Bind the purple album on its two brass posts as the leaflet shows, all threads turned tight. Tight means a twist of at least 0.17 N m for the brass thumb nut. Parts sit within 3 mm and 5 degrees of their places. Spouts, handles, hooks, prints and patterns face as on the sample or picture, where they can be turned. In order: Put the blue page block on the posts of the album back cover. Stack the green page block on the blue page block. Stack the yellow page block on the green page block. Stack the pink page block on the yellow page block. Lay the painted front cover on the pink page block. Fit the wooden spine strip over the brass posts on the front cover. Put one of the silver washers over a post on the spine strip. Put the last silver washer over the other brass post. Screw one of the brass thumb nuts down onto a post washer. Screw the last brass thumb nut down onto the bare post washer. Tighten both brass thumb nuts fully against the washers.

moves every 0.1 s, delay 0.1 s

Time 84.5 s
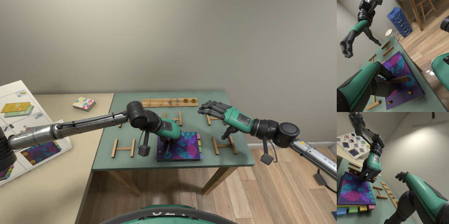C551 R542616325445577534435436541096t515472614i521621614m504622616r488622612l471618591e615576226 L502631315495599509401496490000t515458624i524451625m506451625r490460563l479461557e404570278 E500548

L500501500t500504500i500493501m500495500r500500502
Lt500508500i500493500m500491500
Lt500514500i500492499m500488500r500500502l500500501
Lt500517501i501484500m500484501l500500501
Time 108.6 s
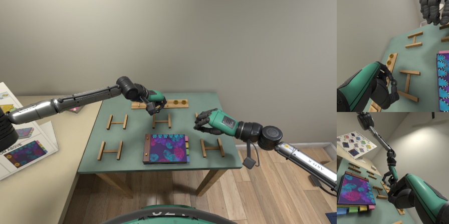C551 R529616323445577534435436541000t515541624i522551625m504550625r487551622l473553609e615577230 L486628349500600501426501432005t518468607i518440607m507455564r490459558l479459552e403561282 E500548

L476501446r500499499
L477502449
L483505461
L490508475499501500500
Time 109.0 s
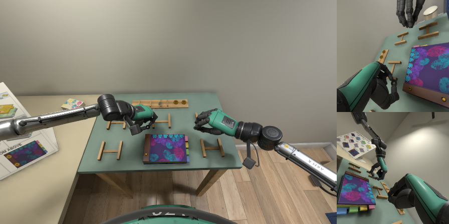C551 R529616323445577534435436540000t515541624i522551625m504550625r487551622l473553609e615578230 L478629329500600501426501432006t518468607i518440607m507455564r490458557l478459552e390560270 E500548

L495507489
hold
hold
L500500500
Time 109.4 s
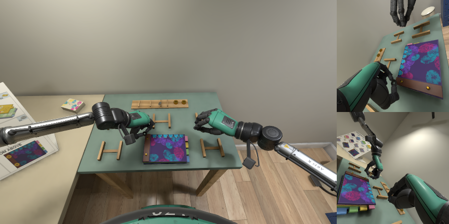C551 R529616323445577534435436541000t515541624i522551625m504550625r487551622l473553609e615577229 L476631326500600500426500433006t518468607i518440607m507455564r490458557l478459552e388560267 E500548

hold
hold
L503501496
L506501492
L507502490e501500501
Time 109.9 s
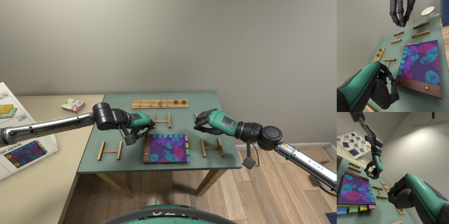C551 R529616323445577534435436541000t515541624i522551625m504550625r487551622l473553609e615577229 L477631325500600500426500433006t518468607i518440607m507455564r490458557l478459552e388560267 E500548

L507501490
hold
hold
L501501500
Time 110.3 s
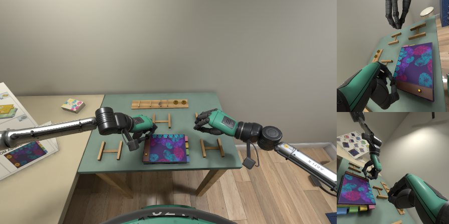C551 R529616323445577534435436541000t515541624i522551625m504550625r487551622l473553609e615578230 L479632322500600500426500433006t518468607i518440607m507455564r490458557l478459552e389560268 E500548

L501503500
L500504500t500496497i500503499r499499500
L500504501
L500504501
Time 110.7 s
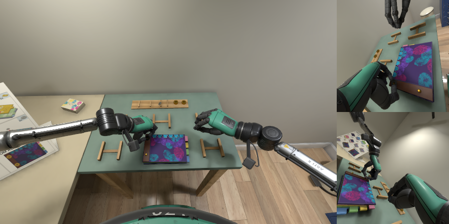C551 R529616323445577534435436541000t515541624i522551625m504550625r487551622l473553609e615578230 L479633322500600500426500433005t518468607i518439608m507455564r490458557l478459552e389561268 E500548

L500504500
L500504500
L500504500
L500503500
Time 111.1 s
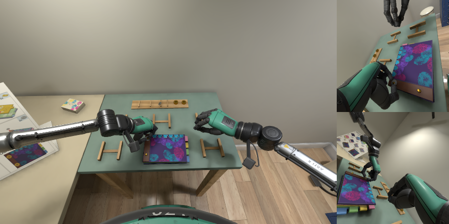C551 R529616323445577534435436541000t515541624i522551625m504550625r487551622l473553609e615578230 L479635322500600500426500433005t518468606i518439608m507455564r490458557l478459552e390562268 E500548

hold
hold
Lt500499499i500502499
Lt500500501i500501500
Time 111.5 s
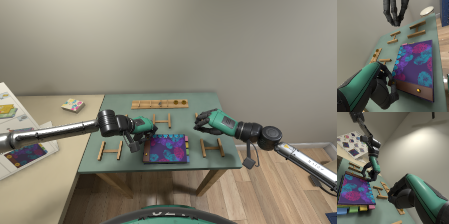C551 R529616323445577534435436541000t515541624i522551625m504550625r487551622l473553609e615578230 L479635323500600500426500433006t518468606i518439608m507455564r490458557l478459552e390562268 E500548

Lt500501500i500499500
Lt500502500i500498500
Lt500503500i500497500
Lt500504500i500497500
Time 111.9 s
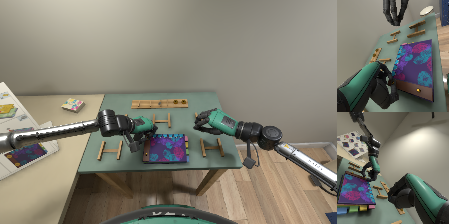C551 R529616323445577534435436541000t515541624i522551625m504550625r487551622l473553609e615578230 L479635322500600500426500433008t518470606i518437608m507455564r490458557l478459552e390562268 E500548

Lt500507502i499492500m500501504r500501502l500501502
Lt499506501i498491500m500501507r500502504l500501504
Lt499504500i499494500m500501507r500501503l500501503
Li500499500m500500506r501502504
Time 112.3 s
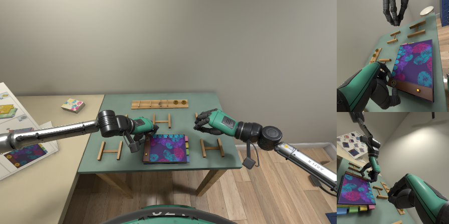C551 R529616323445577534435436541000t515541624i522551625m504550625r487551622l473553609e615578230 L479635322500600500426500433019t517476607i517428608m507457570r490459561l478460555e390562268 E500548

Lr501502503l500500502
L500499500r500501503
L500498500m500500501r500500502
L500497500r500499502l501501503
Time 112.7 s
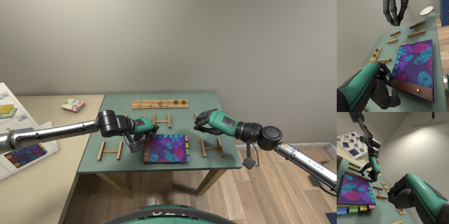C551 R529616323445577534435436541000t515541624i522551625m504550625r487551622l473553609e615578230 L479635322500600500426500433019t517477606i517429608m507456573r490461564l478460557e390562268 E500548

L500491500
L500482500l501500501
L501475505500498500500l500500501
L504473514500493500500
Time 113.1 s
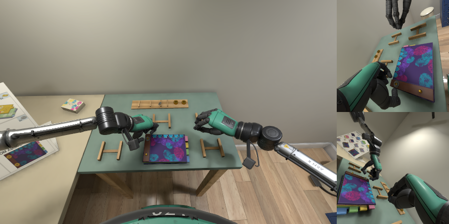C551 R529616323445577534435436541000t515541624i522551625m504550625r487551622l473553609e615578230 L479629323500600500426500432019t517477606i517429608m507456574r490460566l479461559e389560268 E500548

L508481524500487500500
L511494533500483500500
L512504537500482500500
L512508539500481501500e527512522
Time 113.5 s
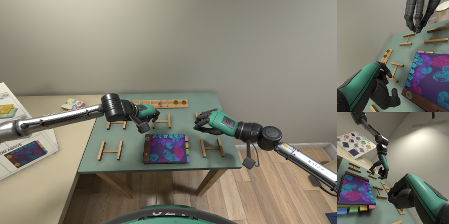C551 R529616323445577534435436541000t515541624i522551625m504550625r487551622l473553609e615578230 L483625335500600499442500418019t517477606i517429608m507456574r490460566l478461560e395563274 E500548

L512508539501480501500e529511522
L512508538501480500500
L512508538501481500500
L511508538501481500500
